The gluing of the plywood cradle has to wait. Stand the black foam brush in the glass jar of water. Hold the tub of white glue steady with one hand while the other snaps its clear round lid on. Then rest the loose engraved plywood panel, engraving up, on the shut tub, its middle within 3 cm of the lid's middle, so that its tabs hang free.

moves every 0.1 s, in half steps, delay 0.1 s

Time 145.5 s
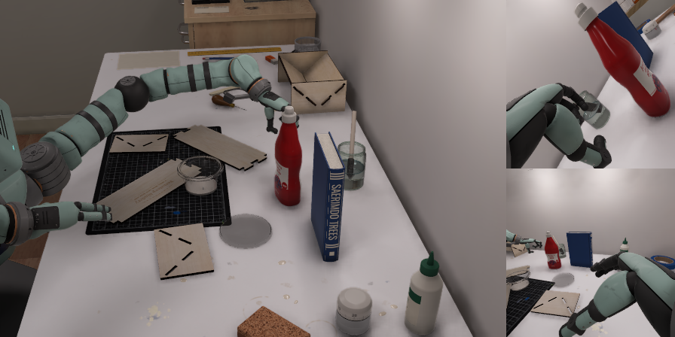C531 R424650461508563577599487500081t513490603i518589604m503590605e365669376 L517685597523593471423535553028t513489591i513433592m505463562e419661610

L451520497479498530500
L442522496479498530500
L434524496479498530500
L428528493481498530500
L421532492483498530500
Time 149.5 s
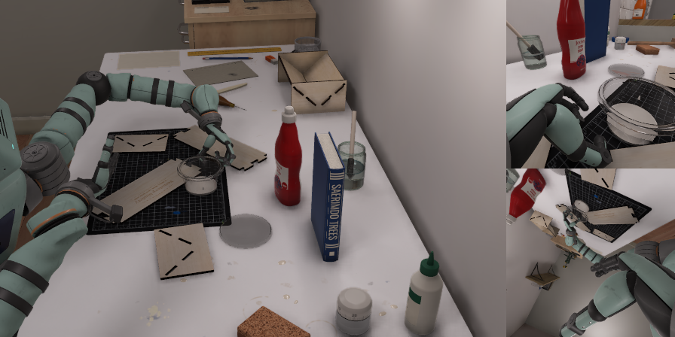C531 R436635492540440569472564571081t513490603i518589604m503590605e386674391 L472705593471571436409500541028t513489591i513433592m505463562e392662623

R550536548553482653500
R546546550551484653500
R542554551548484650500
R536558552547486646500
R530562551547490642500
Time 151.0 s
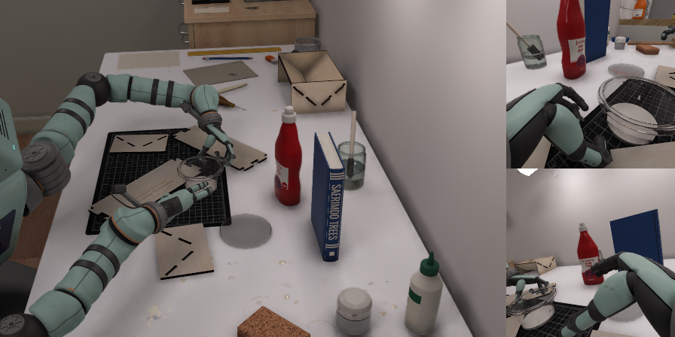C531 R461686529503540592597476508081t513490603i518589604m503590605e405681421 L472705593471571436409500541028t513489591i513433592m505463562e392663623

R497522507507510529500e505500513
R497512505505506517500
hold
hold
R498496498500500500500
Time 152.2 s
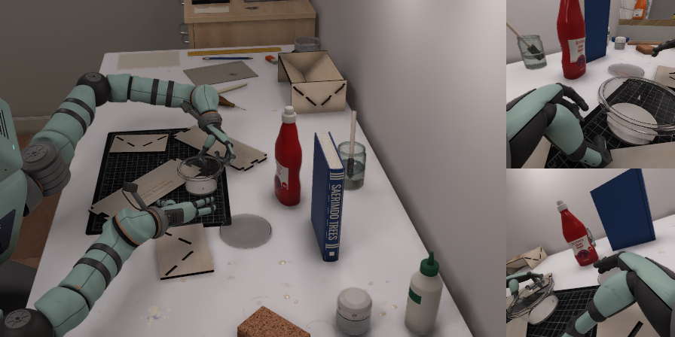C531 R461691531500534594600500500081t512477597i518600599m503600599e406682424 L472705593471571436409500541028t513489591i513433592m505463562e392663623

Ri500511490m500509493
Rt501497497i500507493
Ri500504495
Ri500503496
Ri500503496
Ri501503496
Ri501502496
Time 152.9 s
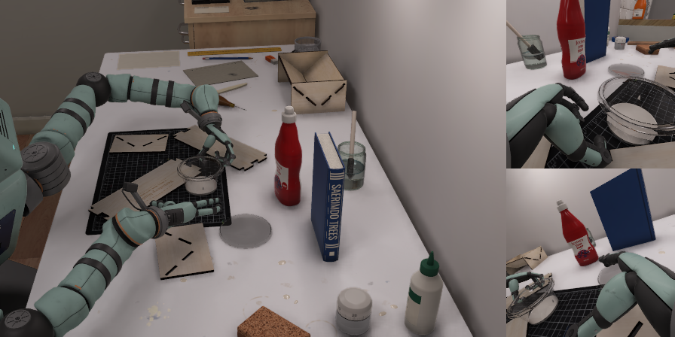C531 R461691531500534594600500500081t513469589i517610592m503611591e406682424 L472705593471571436409500541028t513489591i513433592m505463562e392663623

hold
hold
Ri500499500
Rt500504504i500492506m500495504 L495498495500498500500
R496498501t500509508i500486510m500490508 L490504488500496500500
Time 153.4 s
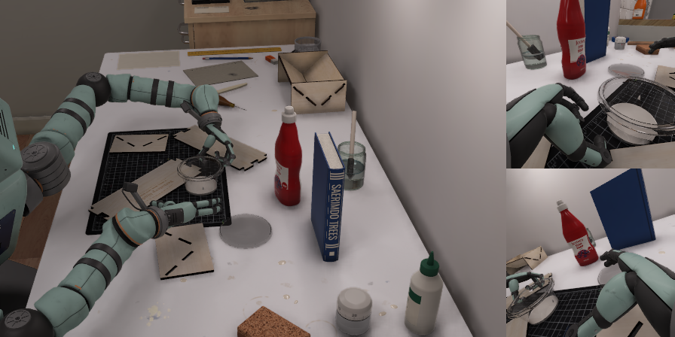C531 R461691531500534594600500500081t513469589i518611589m503611591e406682424 L472705593471571436409500541028t513489591i513433592m505463562e392663623

R496498503t500511509i500487510m500488509 L486510480500492500500
R497500505t500509506i500495503m500490507 L483512473500490500500
R497502507t500506504i500496503 L482510471500492500500
R498504511i500499501m500499501 L487504476
R498506513t500500499i500492504m500498501 L490498478
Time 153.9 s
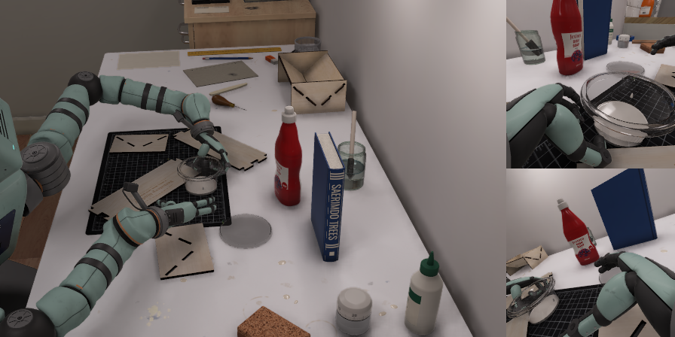C531 R461692533500534594600500500081t513481599i518598599m503598601e406683425 L468709586475571434406499535028t513489591i513433592m505463562e386663624

R499508514502500500500t500493495i500498501m500499501 L490496478
R499508518t500499499 L490496479
R500510520502498500500t500507503i500497501m500498500 L490496479
R498512521t501522508i499487504m500492501 L490496478
R498512523t500499500i500501500m500501500 L490496478
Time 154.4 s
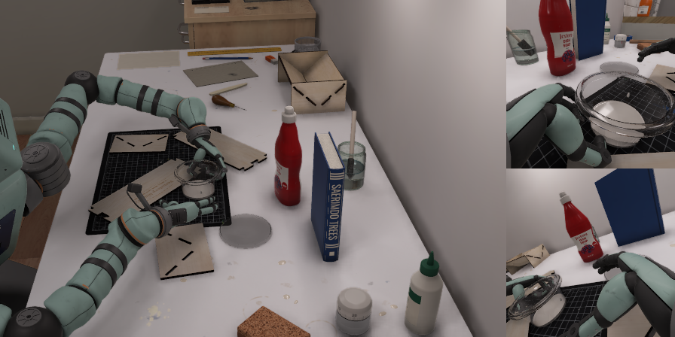C531 R461696538499533594600500501081t513483599i518593601m503596602e407686429 L466709581475571434406499535028t513489591i513433592m505463562e384662624

R500510522502500500500t500499500i500501499m500500501 L490494479
R499508518t500493498i500506498 L490496481e500506502
R499508516502500500500t500497498i500504498m500502499 L494494487
R499508514t500498499 L498484502
R498506513t500498499 L503474518
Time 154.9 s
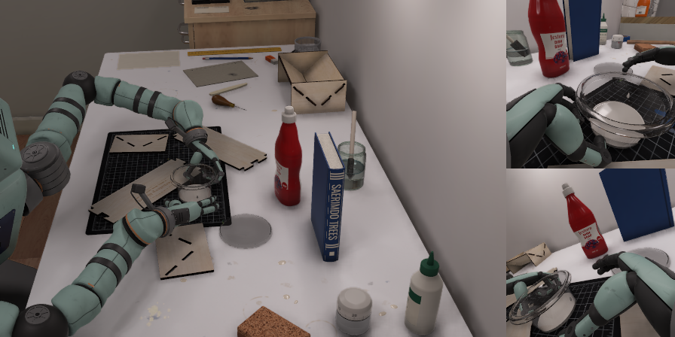C531 R462699544499531595600500501081t513484600i518594601m503595602e407690435 L465708577475571434406499535028t513489591i513433592m505463562e383663624

R498502509 L509462527
R497502507 L510450531
L509438529
R496498501 L506438523
L503454514
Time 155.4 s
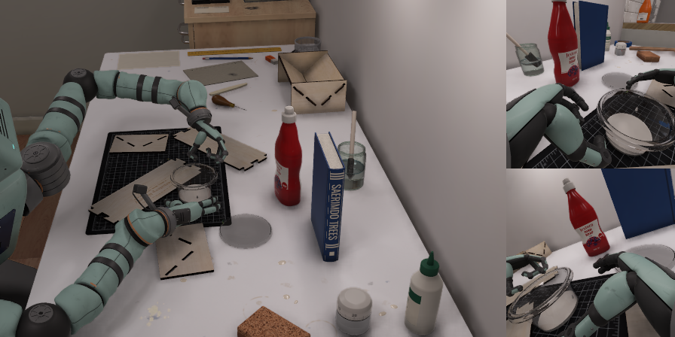C531 R462701546499531595600500501081t513482599i518596600m503597601e407692438 L468696584475571434406499535028t513489591i513433592m505463562e384661624

L501470508e508504501
L498484502
hold
R498496498
hold
Re502488502
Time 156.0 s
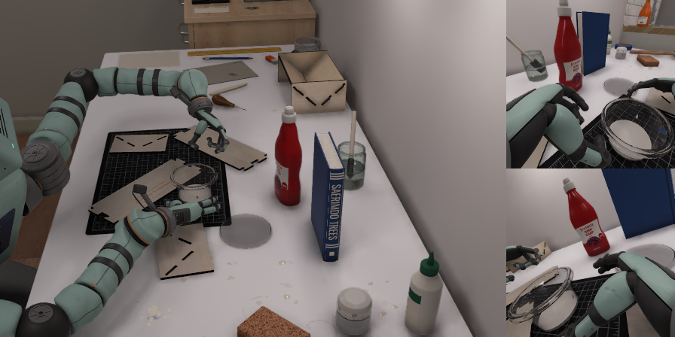C531 R462701546499531595600500501081t513482599i518596600m503597601e407692438 L468691586475571434406499535028t513489591i513433592m505463562e384660624

Re504474501
Re504464501
Re504468501
hold
hold
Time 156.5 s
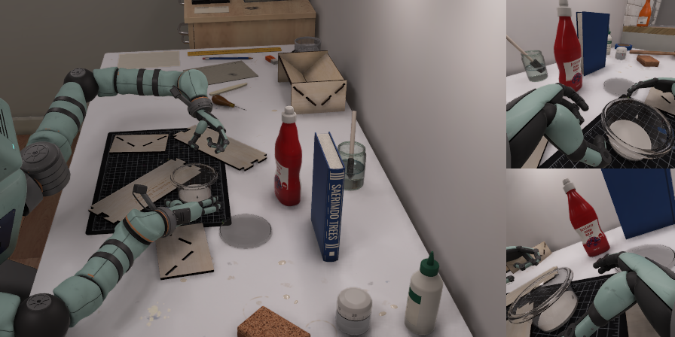C531 R462701546499531595600500501081t513482599i518596600m503597601e408686438 L468691586475571434406499535028t513489591i513433592m505463562e384661624

hold
hold
Li499499500
Lt501506505i499491503m499498508
Lt502518509i501476504m498483526
Lt501530507i503464500m498451534
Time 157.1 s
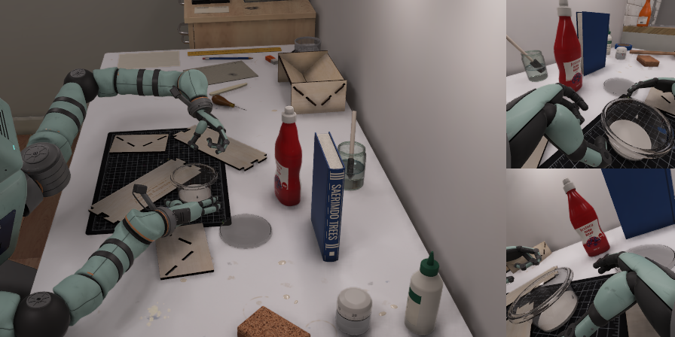C531 R462701546499531595600500501081t513482599i518596600m503597601e408686438 L468691586475571434406499535034t513492593i512428594m505463567e384661624

Lt499535495i505468495m499431521
Lt498527489i504480493m500444505
hold
Lm500487494
hold
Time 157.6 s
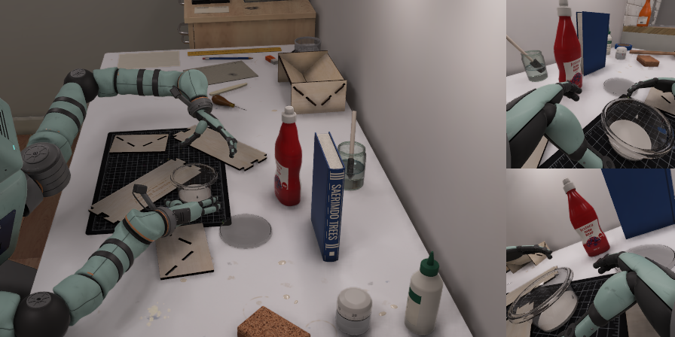C531 R462701546499531595600500501081t513482599i518596600m503597601e408686438 L468691586475571434406499535080t512530590i517391590m504394593e384661624

hold
Re499512504
Rt500501500e499524504 Lt500500501i501500501m500500501
R497500507t500502501 L501492494502502498500t500495504i501504504m500505504
R497502517t500504502i500499501m500499501 L506486487505506495500t500495504
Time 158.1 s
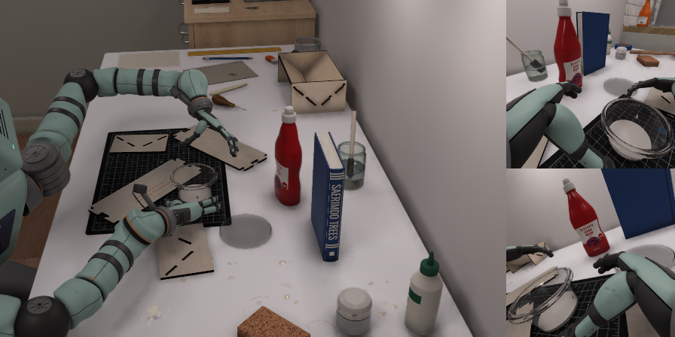C531 R462701546499531595600500501081t513483600i518596600m503597601e408688438 L468691586475571434406500535080t512531589i518390590m503389591e384661624

R497504525t500501500i500501500m500499500 L511478473510512490500i500505504m500505504
R496506531t500503501i500498501 L519470458514516487500t500498502
R496508533t500499500m500498501 L522470445517520485500
R496508535t500501500i500497501 L521478439517522485500t500502499m500501500
R494508536t500501500i500498501 L520488435517522483500t501500500i500502502m500502501
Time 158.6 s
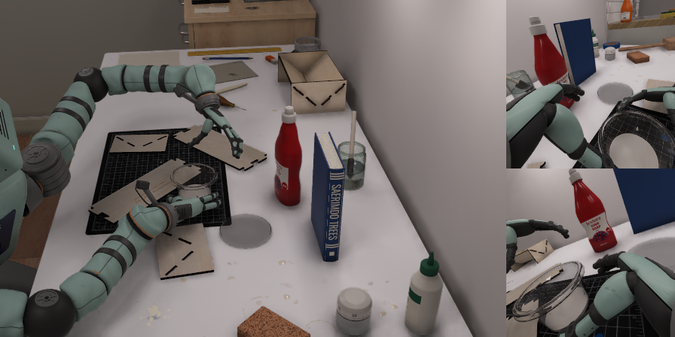C531 R462703555499531595600500501081t513485601i518594601m503595602e408691445 L473686576475581447413504548080t512526594i518396594m503395596e391659622

R494506536t500499500i500500501 L518494432517524483500i500501500m500501500
R496506531i500501500 L515498430519524482500t500498501i500502501m500501500
R497504527t500498499i500499500e496496533 L515502430519522482500t499500500i500499499m500499499
R497502517502500500500t500505503i500493503m500496503e496492523 L515502430517522483500m500499500
Ri500494503e498496511 L515502430517522483500
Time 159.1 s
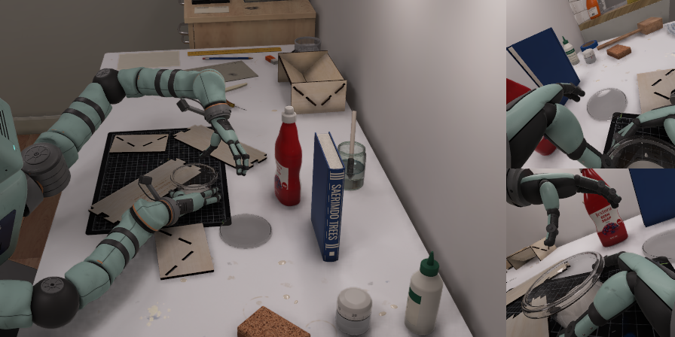C531 R462706564499531595600500501081t513484601i518593602m503594603e407692455 L479686558479592468427507568080t513526594i518397595m503396596e404659618

Ri500496502m500495502 L515506428517522483500
Rt500505502i500496502m500494501 L517512426517522483500t500500501
R496496499t500504501i500495501m500494500 L517522428517520485500
Rt500499500i500495501m500495500 L516534432516518487500t501499501
Ri500501500m500495500 L513544439512514490500
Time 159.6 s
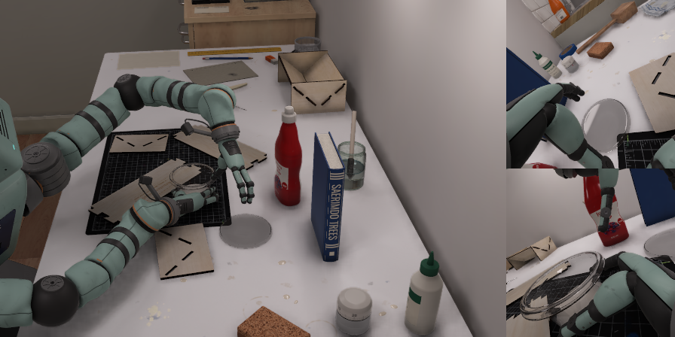C531 R462706564499531595600500501081t513490604i518586605m503586605e406692456 L485692539489599488443504582080t512526594i518396594m503395596e419659610

Rm500495500 L513550449508510490500
Rm500495500 L509542462505508493500
Rm500495500 L503528475
Rm500495500 L500512488502502498500
Rt500505502i500497501m500499500 L497502494
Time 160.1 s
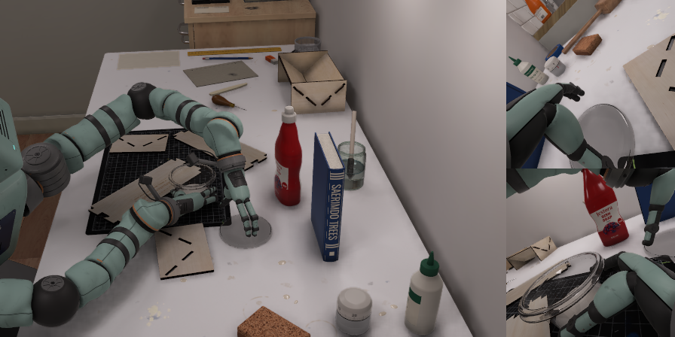C531 R462706564499531595600500501081t513488603i518587605m503580605e406692456 L488703528493600494450502587080t513525594i518396594m503395596e428662603

Rt500506502m500501500
Rt500507502i500497501
Rt500505501m500498500
Rt500503501i500497501m500496500
hold
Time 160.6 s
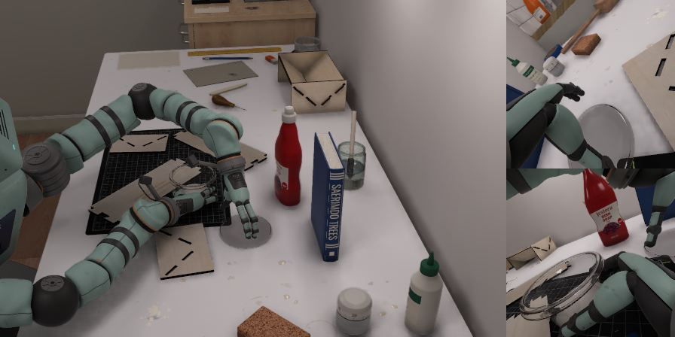C531 R462706564499531595600500501080t513491604i518586605m503581605e406692456 L488703528494600495451502587080t513525594i518396594m503395596e429662603

R494494499m500497500
hold
R495494497
hold
R498496498
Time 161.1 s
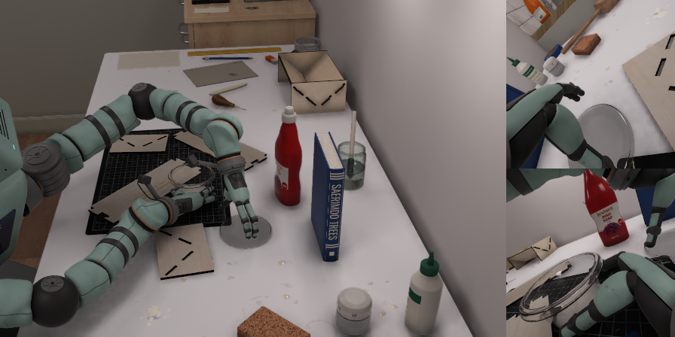C531 R461706564499531595600500501080t513490603i518584606m503580605e406692455 L488703528494600495450502587080t513525594i518396594m503395596e429662603

L498498498
L498508498e503498495
L498518498
L498522498502500502500
L496522499
L496518501
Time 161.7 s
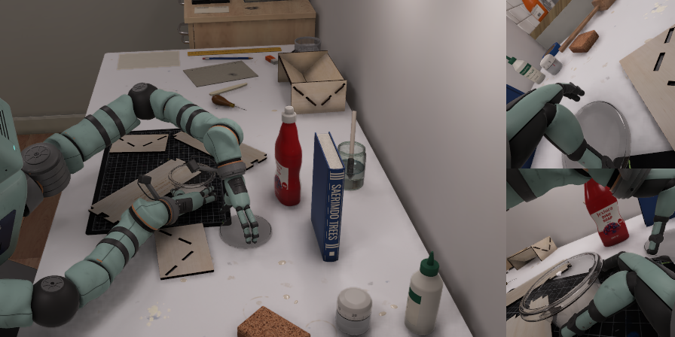C531 R461706564499531595600500501080t513490603i518584606m503580605e406692455 L488707528493600495451501587080t513525594i518396594m503395596e429662602

L498514500
L498508498
hold
hold
Lt500498501i500501501m500503502
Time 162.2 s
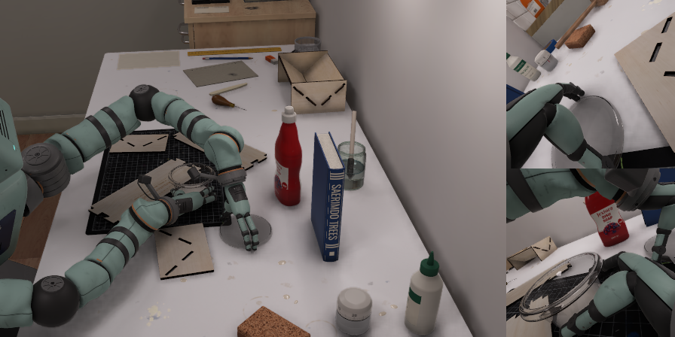C531 R461706564499531595600500501080t513490603i518584606m503580605e406692455 L488712528493600496451500587080t513525594i518396595m503396596e429663603

Lt500495503i500504503m500505503
Lm500506503
Li500505504m500506504
Lt500502499i500505503m500501500
Li500505504
Lt499500500i500502501m500503501
Lt500494503i500502501m500504502
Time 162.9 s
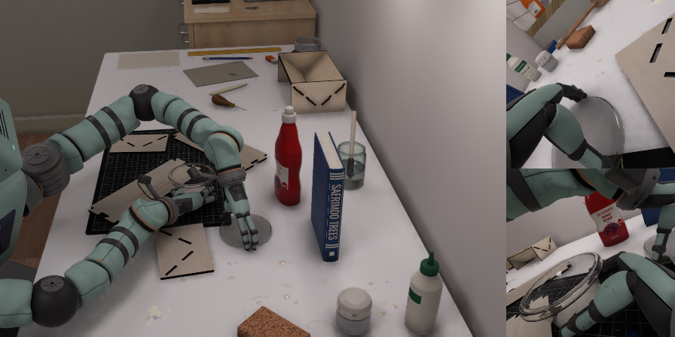C531 R461706564499531595600500501080t513490603i518584606m503580605e406692456 L488711528493600495451501587080t513525595i518402599m504397597e429663603

Lt500490505i500504501m500505502
Lt500490505i499505502m500506502
Li499507503m500507503
Lt500491504
Lm500507503
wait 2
L498496500
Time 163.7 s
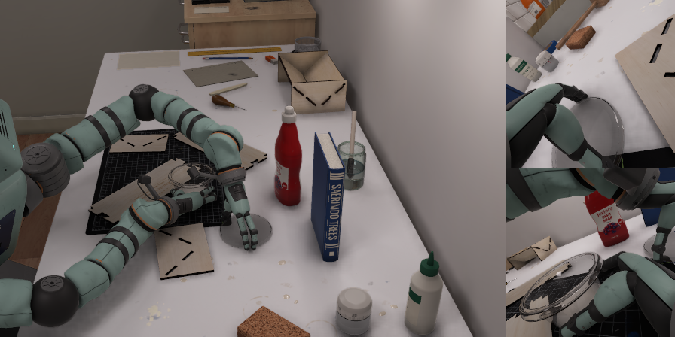C531 R461706564499531595600500501080t513490603i518584606m503580605e406692456 L488711528494600495451501587080t513522597i518402600m503398599e429663603

L498492500
L498484498
L496474499500502500500
L494454503500506500500
L493436505500512500500
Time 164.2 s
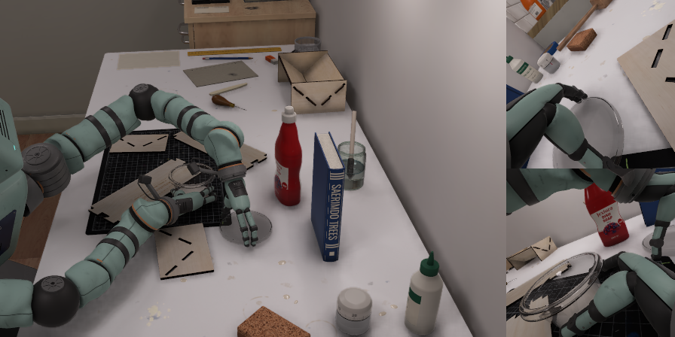C531 R461706564499531595600500501080t513490603i518584606m503580605e406692455 L488707528493600496452500588080t514521597i518402600m503399599e429663603

L488426510500518500500
L485424517500524500500
L476442527500530500500
L470464536500534500500
L467480543500534500500
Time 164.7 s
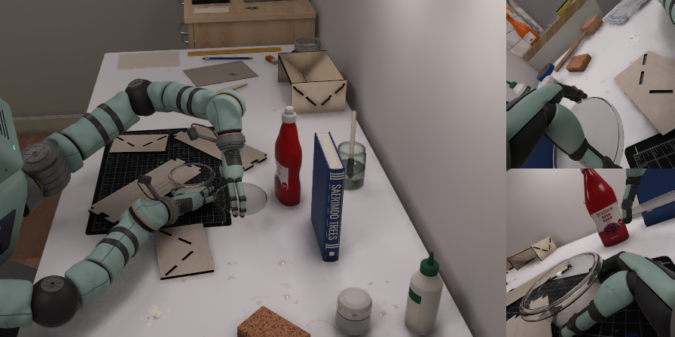C531 R461706564499531595600500501080t513490603i518584606m503580605e406692456 L484691533493600497472501596080t514521597i517402600m503399599e427660603

L468490545500536500500t498493503i501507502m500507502
L466494545500536502500
L466494545500536502500
L466494545500536500500
L466496545500536500500
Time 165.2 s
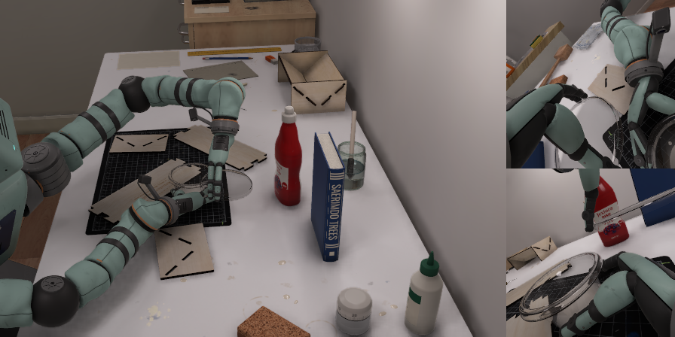C531 R461706564499531595600500501080t513490603i518584606m503580605e406692455 L475688546492600499506502600080t513521597i518403599m504399599e423659607

L466494545502536502500
L466494545502536502500
L465494543500536500500
L464496545500536500500
L464498547502536502500
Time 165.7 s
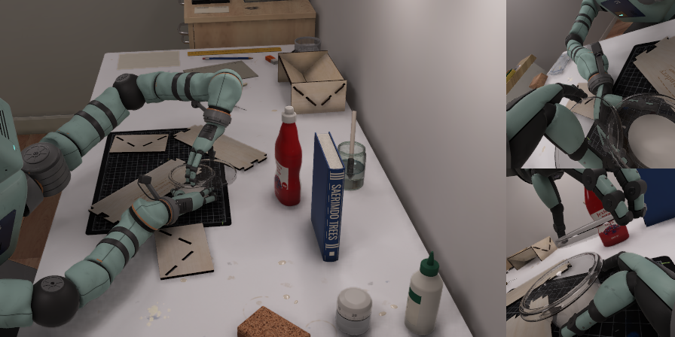C531 R461706564499531595600500501080t513490603i518584606m503580605e406692455 L467687559493600501539502592080t513521597i518403599m504399599e418659610

L464502547502534502500
L466510545502530502500
L467516543502526502500t500493503i499506503
L474514533502520500500
L480510522500514500500
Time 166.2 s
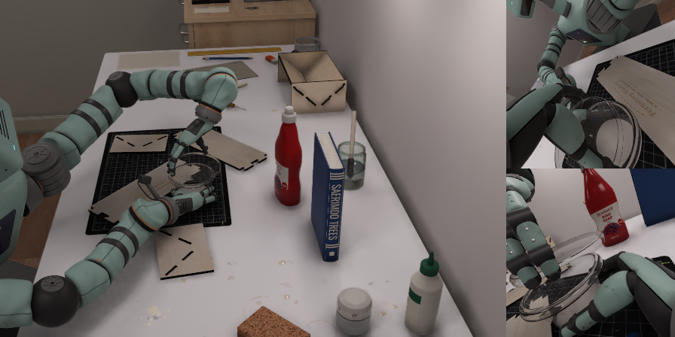C531 R461706564499531595600500501080t513490603i518584606m503580605e406692455 L458690572493600503564502577080t513521597i518402599m504399599e413659614

L488506510
hold
hold
hold
L498504498
L496512499
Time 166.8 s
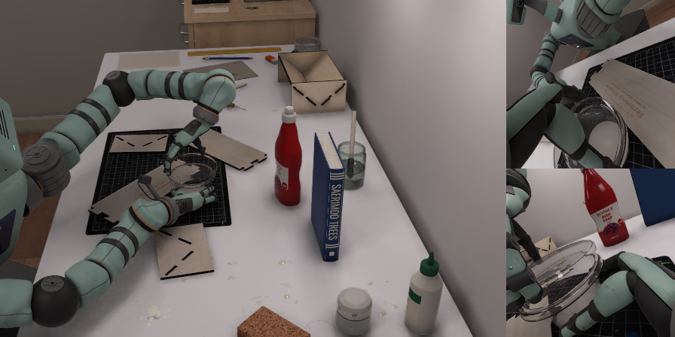C531 R461706564499531595600500501080t513490603i518584606m503580605e406692455 L456691574492600503567503574080t513521597i518402599m503399599e411659615

L496514499
L498512498
Ri499499500 L498510498
L496506499
L496502499
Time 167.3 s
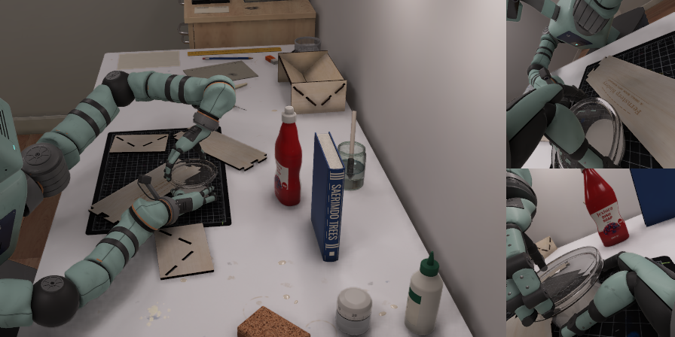C531 R461706564499531595600500501080t512490603i517584606m503580605e406692455 L456696574492600503567503574080t513521597i518402599m503399599e411659615

L498500498
hold
Lt499494503i500507503m500508503
Lt499496502i500505502m500506502
Lt500498501i500502501m500502501
Lt500500499i500499500m500499500
Lt499501499i500499499m500499499
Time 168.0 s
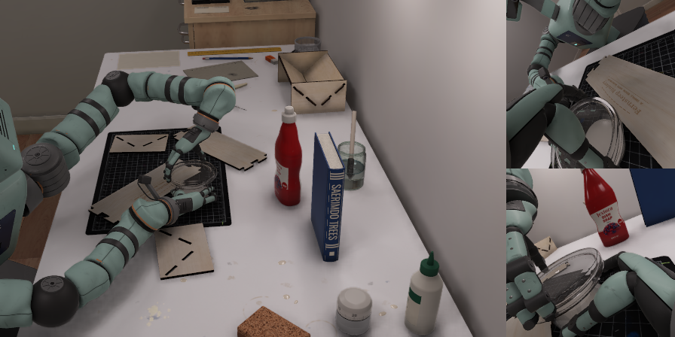C531 R461706564499531595600500501079t511490603i517584606m503579605e406692456 L456696574492600503567503574080t513521597i518402599m503398599e411659615

Lt498502498i500499498m500498498
Rt503504501i501501500m500499500 Lt500503498i500498498m500498498
Lt500505496i500494495m500496496
Lt501505497m500498498
Rt500505502i500497500m500497500 Lt500502499
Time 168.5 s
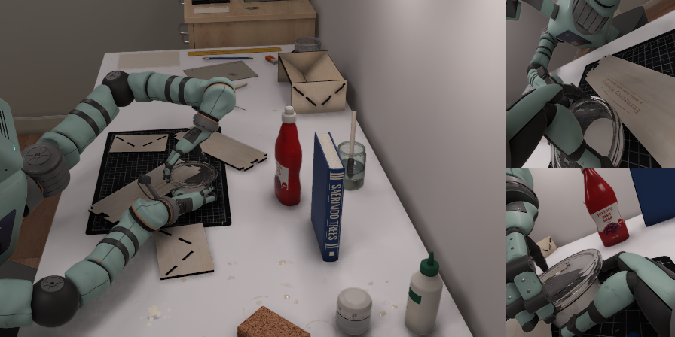C531 R461706564499531595600500501079t513490603i517584606m503579605e406692455 L456696574492600503567503574080t513525595i518398596m504395596e410659615

Li500499499
Lm500501500
hold
hold
hold
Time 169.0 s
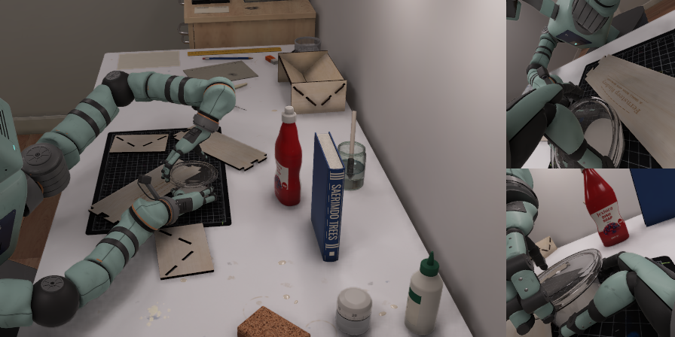C531 R461706564499531595600500501078t513491604i517583605m503579605e406692455 L456696574492600503567503574080t513527594i518395593m504394595e410659615

hold
L498486498
L496476499
Rt499505501m500496500 L496472499
L498474498t500497501i500501501m500502502
L500484498t500493505i500507506m500508506
L501492496500500498500t500489507i500511508m500512508
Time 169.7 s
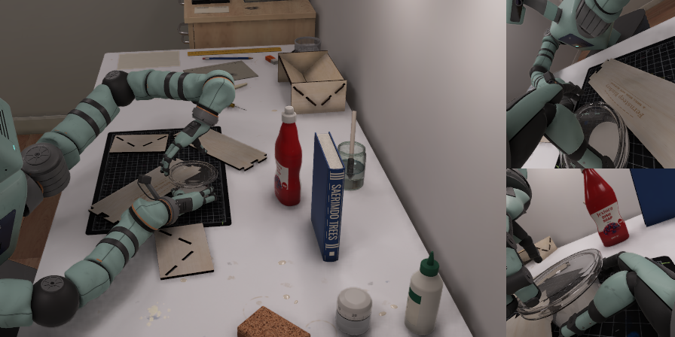C531 R461706564499531595600500501078t513491604i517583605m503579605e406692455 L456691574492600503567503574080t513527594i518395593m504395595e411659615

L503496493499500496500i500512508m500512508
L503496493499500496500t500493503i500514507m500512505
L503496493499500496500t500496502i500513505m500512503
L504496491497500496500t500496502i500512503m500512501
L504496491497500496500t500495502i500508501m500511500
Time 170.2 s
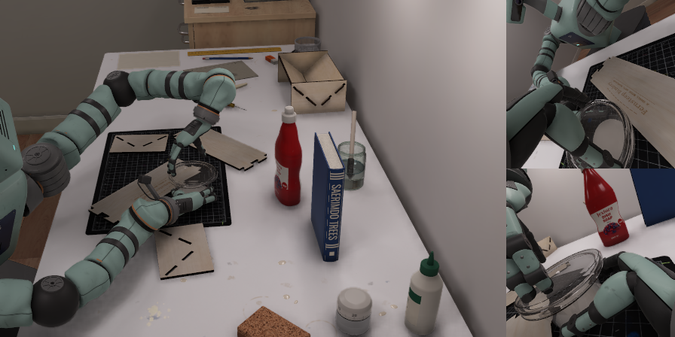C531 R461706564499531595600500501078t513491604i517583605m503579605e406692455 L458691572495600503567501574080t513515601i518412604m504412605e412659614

L505496493499500496500t500494502i500506500m500505500
L504496491499500496500t500491502i500505500m500505500
L502496491497500496500t500491501i500504500
L501496494497500496500t500491501
L501496496499500496500t500493500
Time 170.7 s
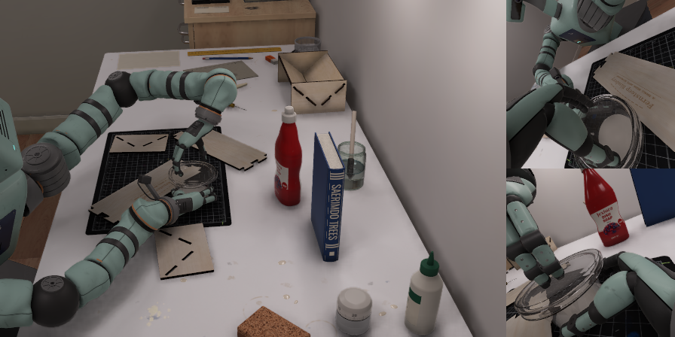C531 R461706564499531595600500501078t513491604i517583605m503579605e406692455 L460691570498600501567501574069t513505604i518423605m504423605e413659614

Lt500495501i500503500m500502500
Lt500492501i500506500m500503500
Lt500499500i499500500m499500500
Li500498500m500499500
L498498498
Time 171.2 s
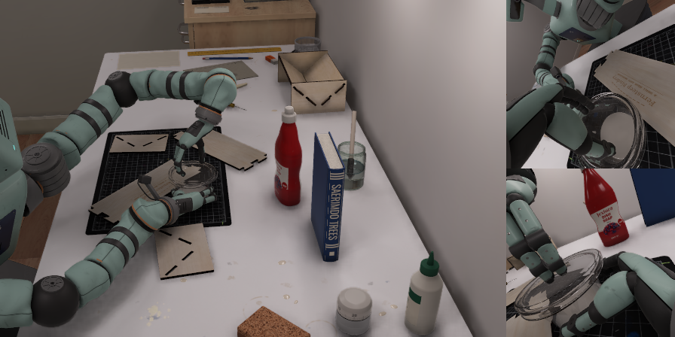C531 R461706564499531595600500501078t513491604i517583605m503579605e406692455 L460691570500600500567500574057t513495605i518427605m503425605e413659614

L498500500
L498502500
L500504502
L500504500
L498502498
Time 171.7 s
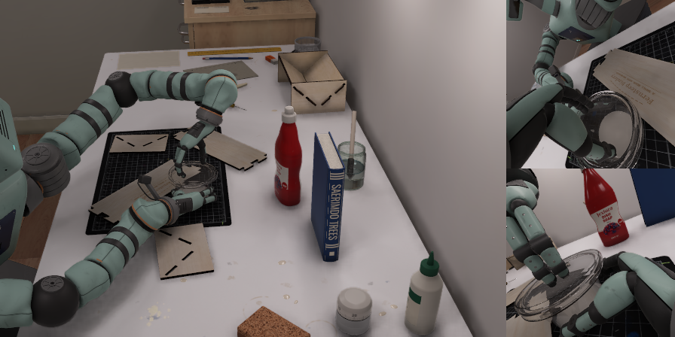C531 R461706564499531595600500501078t512491604i517583605m503579605e406692455 L461692570500600500567500574061t513497604i518424605m504424605e413659614

L493500497
L493500497
L493500495m500501501
L493502495
L493502497
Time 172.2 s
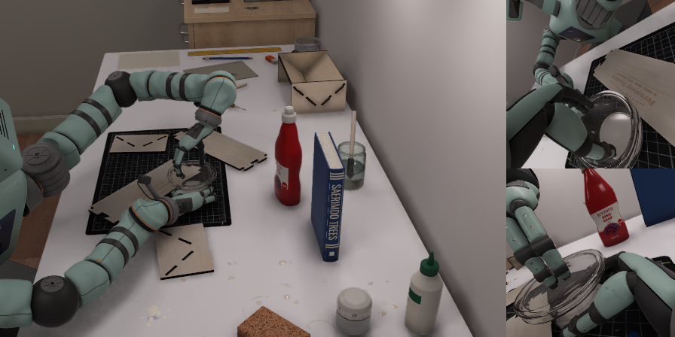C531 R461706564499531595600500501078t511491603i517583605m503579605e406692455 L460692569499600500567500574060t513497604i518425605m504424605e413659614

hold
Rt503505502i500498501m500497500
hold
hold
L498502498m500499500
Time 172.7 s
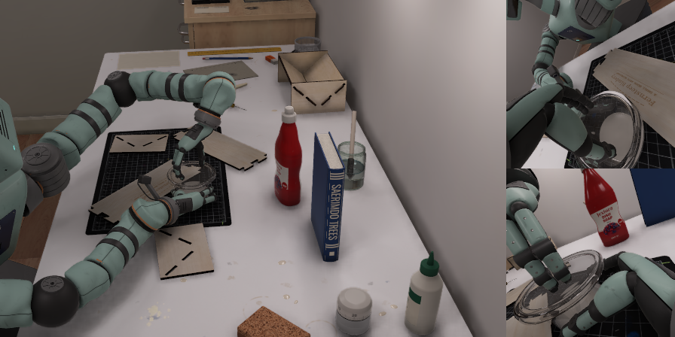C531 R461706564499531595600500501078t511491604i517583606m503579605e406692455 L460693569500600500567500574060t513497604i518424605m503425605e412659614

L498508498
L498514498
L498518500t500499500m500498501
L500524500t500498500m500497501
L500528502
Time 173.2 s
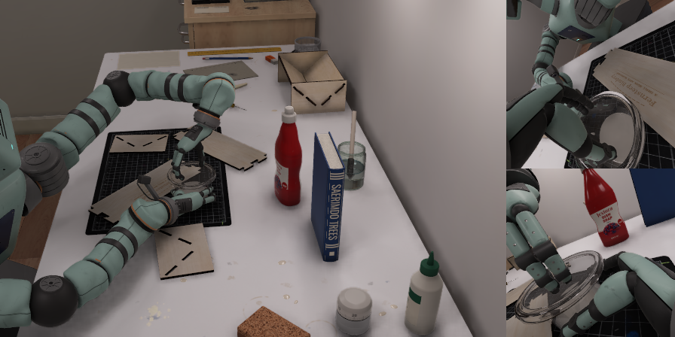C531 R461706564499531595600500501078t511491604i517584606m503579605e406692456 L459693569500600500567500574061t513499604i518425605m503426604e412659614

Lt500496501m500496502
Lm500495502
Li500498501
Lt501495501m500494502
Lm501493502
L502516502t501495500i501497500
Rt502503501m501497500 L500504502t501494501
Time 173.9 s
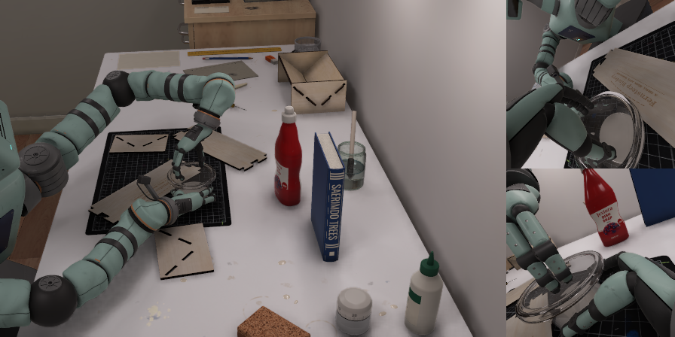C531 R461706564499531595600500501078t512491604i517584606m503579605e406692456 L459693569499600499567501574060t512498605i517425606m503426605e412659614

Rt501501500i500499500m500499500 L498486502m501493501
Rt499500500i500501500m500501500 L496466503i500500499
Rt499500500i500502500m499502500 L497448507t500501500i500501500m500499500
Rt499499499i500502499m500503500 L496442513t500503499m499504499
Rt500498499i500502499m500503500 L498452513
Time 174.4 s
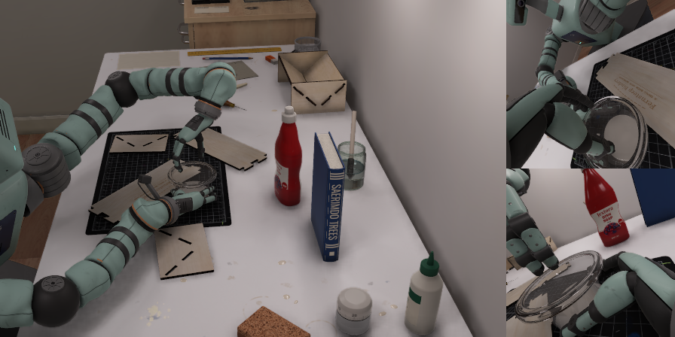C531 R461705564499531595600500501081t511490603i517585605m503580605e407692455 L460686571500600500567500574060t513494605i518423605m504420606e413659614

R497498496t500493497i500506497m500507500 L499468508
R500496488t501489493i500517491m500516495 L499484504m500502500
R499494474t499490494i501515492m500515495 Lt500501500
R498490456t501495497i501510494m501511495
R499484441t502500500
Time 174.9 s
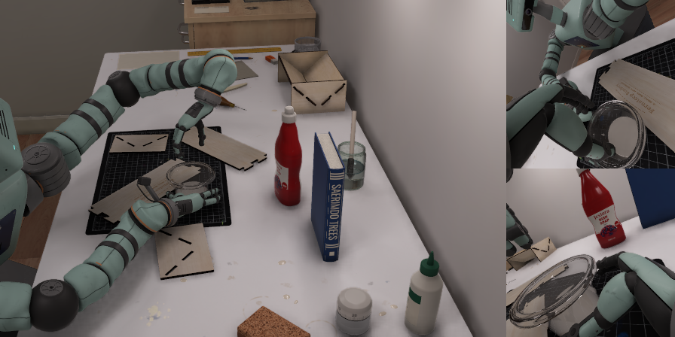C531 R462705560499531595600500501081t511479597i517597601m503596601e407692453 L460680573500600500567500574060t513497604i518424606m503424605e414658613

R499470439t503502501i500501499
R500456443
R499442451t500501500e502438455
R499434460t499500500
R497448472
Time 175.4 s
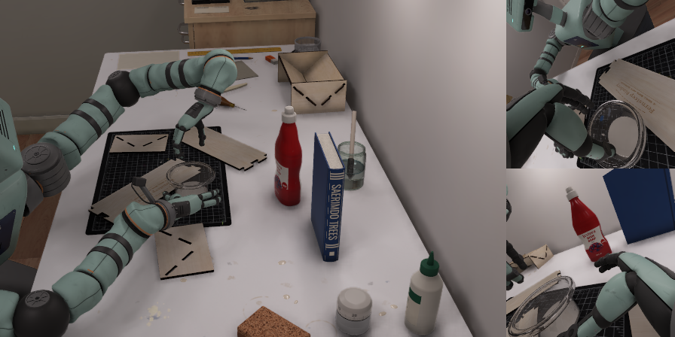C531 R462694545499531595600500501081t514481598i518598599m504599600e408684437 L460680573500600500567500574060t513497604i518424606m503424605e414658613

R497468482
R499484492
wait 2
R496496499
hold
Lt500502500i499498500m500504499
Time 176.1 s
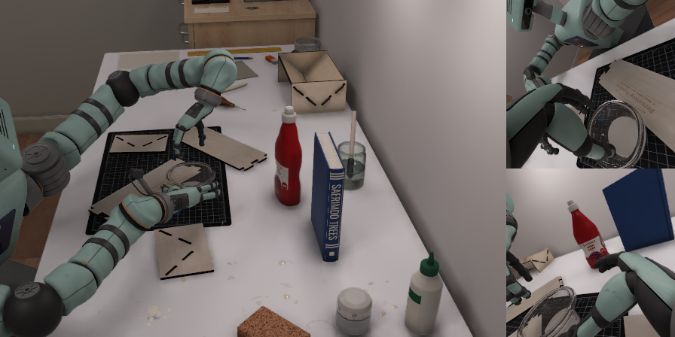C531 R462688542499531595600500501081t513481598i518598599m504599600e407676433 L460680573500600500567500574060t513497604i518424606m503424605e414658613

Lt500506500i498494500m500519492
Lt500509500i496491499m501535474
Lt500510499i495492499m502533462
Lt500507499
Lt500505499i498496499
